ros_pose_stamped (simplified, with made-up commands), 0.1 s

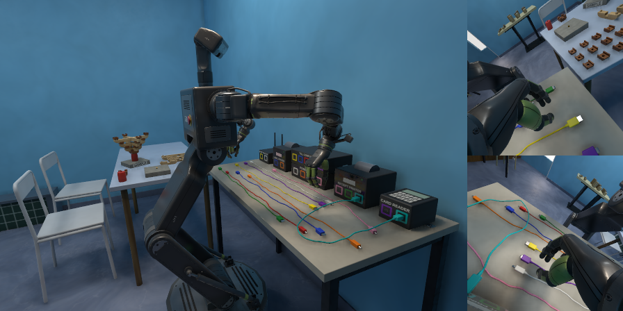R 382 -299 81, 5 -14 -99, -100 -1 -5, 21, tips 15 29 124, 23 65 126, 6 65 125, -10 40 66, -21 39 59. L 260 343 82, 4 15 -99, 100 0 4, 21, tips 15 -29 125, 24 -65 125, 6 -65 125, -10 -40 66, -21 -39 59. Base. Camera -278 -1049 444, 35 91 -24, 93 -37 -5
right_pose: {position: {x: 0.3818, y: -0.2988, z: 0.0810}, orientation: {x: 0.708, y: -0.703, z: 0.068, w: 0.032}}
right_gripper: {position: 0.0211}
right_thumb: {thumb_x: 0.0152, thumb_y: 0.0289, thumb_z: 0.1243}
right_index: {index_x: 0.0234, index_y: 0.0652, index_z: 0.1257}
right_middle: {middle_x: 0.0062, middle_y: 0.0648, middle_z: 0.1254}
right_ring: {ring_x: -0.0097, ring_y: 0.0399, ring_z: 0.0656}
right_little: {little_x: -0.0213, little_y: 0.0391, little_z: 0.0594}
left_pose: {position: {x: 0.2600, y: 0.3429, z: 0.0822}, orientation: {x: -0.704, y: -0.706, z: -0.067, w: 0.040}}
left_gripper: {position: 0.0211}
left_thumb: {thumb_x: 0.0150, thumb_y: -0.0286, thumb_z: 0.1245}
left_index: {index_x: 0.0238, index_y: -0.0646, index_z: 0.1254}
left_middle: {middle_x: 0.0060, middle_y: -0.0649, middle_z: 0.1254}
left_ring: {ring_x: -0.0098, ring_y: -0.0404, ring_z: 0.0659}
left_little: {little_x: -0.0213, little_y: -0.0395, little_z: 0.0592}
base: {forward: 0.0000, left: 0.0000, turn_left: 0.000}

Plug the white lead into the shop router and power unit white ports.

right_pose: {position: {x: 0.4008, y: -0.2956, z: 0.0713}, orientation: {x: 0.711, y: -0.700, z: 0.065, w: 0.029}}
right_gripper: {position: 0.0209}
right_thumb: {thumb_x: 0.0153, thumb_y: 0.0287, thumb_z: 0.1243}
right_index: {index_x: 0.0238, index_y: 0.0653, index_z: 0.1260}
right_middle: {middle_x: 0.0062, middle_y: 0.0649, middle_z: 0.1255}
right_ring: {ring_x: -0.0097, ring_y: 0.0399, ring_z: 0.0657}
right_little: {little_x: -0.0214, little_y: 0.0393, little_z: 0.0593}
left_pose: {position: {x: 0.2993, y: 0.3441, z: 0.0799}, orientation: {x: -0.703, y: -0.707, z: -0.066, w: 0.040}}
left_gripper: {position: 0.0212}
left_thumb: {thumb_x: 0.0149, thumb_y: -0.0291, thumb_z: 0.1243}
left_index: {index_x: 0.0238, index_y: -0.0648, index_z: 0.1254}
left_middle: {middle_x: 0.0060, middle_y: -0.0654, middle_z: 0.1248}
left_ring: {ring_x: -0.0098, ring_y: -0.0403, ring_z: 0.0657}
left_little: {little_x: -0.0210, little_y: -0.0395, little_z: 0.0593}
base: {forward: 0.0000, left: -0.0001, turn_left: 0.000}
